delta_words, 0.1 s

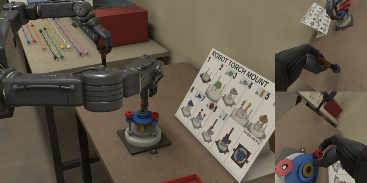R 12 594 1064, 0 100 0, -3 0 100, 36, tips 13 15 105, 20 64 105, 6 64 105, -8 34 56, -18 33 50. L -160 525 1407, 0 100 0, -90 0 43, 15, tips 13 -24 105, 18 -53 106, 4 -51 105, -10 -45 102, -23 -46 92. Base. Camera 715, -1 46 89, 100 2 0

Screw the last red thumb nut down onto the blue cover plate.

R right 1 down 2 tipaway 0 close 3t500503500i500498500m500498500r500500500l500500500 L up 1 close 15t503485496i498513495m500501499r500500500l500500500 B500500500
